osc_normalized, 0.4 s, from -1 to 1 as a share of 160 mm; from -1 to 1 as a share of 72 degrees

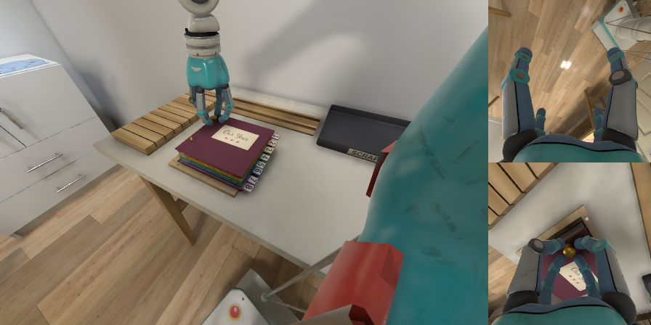R 431 -253 46, 1 0 -100, -89 -45 -1, 25, tips 0 -19 123, 19 0 123, 0 19 123, -19 0 123. L 343 467 347, 0 1 -100, 0 -100 -1, 126, tips 0 73 123, 73 0 123, 0 -73 123, -73 0 123. Base. Head -45 46. Camera 133 -57 249, 49 -49 -72, -71 -71 0

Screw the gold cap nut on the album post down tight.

[0.000, 0.000, 0.000, 0.000, 0.000, 0.000, 0.74, 0.000, 0.032, 0.000, -0.032, 0.000, 0.000, 0.000, -0.026, 0.000, 0.026, 0.000, 0.000, 0.000, 0.000, 0.000, 0.000, 0.000, 0.000, -1.00, 0.000, 0.000, 0.000, 0.000, 0.000, 0.000, 0.000, 0.000, 0.000, 0.000, 0.000, 0.000, 0.000, 0.000, 0.000, 0.000, 0.000]
